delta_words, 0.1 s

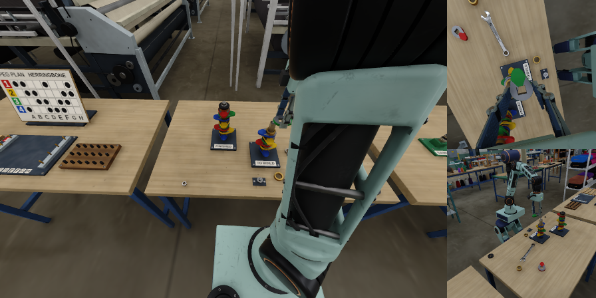R 219 365 440, -1 100 -1, -4 -1 -100, 55. Base. Camera 1487, 0 78 62, 100 0 0

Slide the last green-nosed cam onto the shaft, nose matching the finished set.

R right 12 up 1 away 12 tipaway 0 close 5 B500500500
